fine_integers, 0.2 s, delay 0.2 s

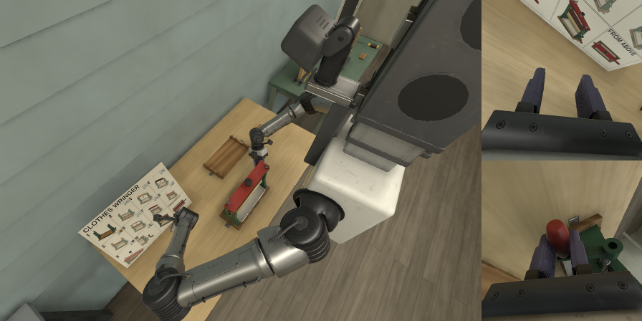R 337 -222 77, -37 30 -88, -91 6 40, 22. L 485 300 161, 42 6 -91, 30 -95 8, 44. Base. Camera 120 449 1203, 24 -48 -85, -86 -51 4
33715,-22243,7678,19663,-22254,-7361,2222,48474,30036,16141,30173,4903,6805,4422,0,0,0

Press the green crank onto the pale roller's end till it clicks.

33911,-21796,7792,19677,-22239,-7369,0,48486,30012,16146,30172,4903,6804,4422,9,-2,1
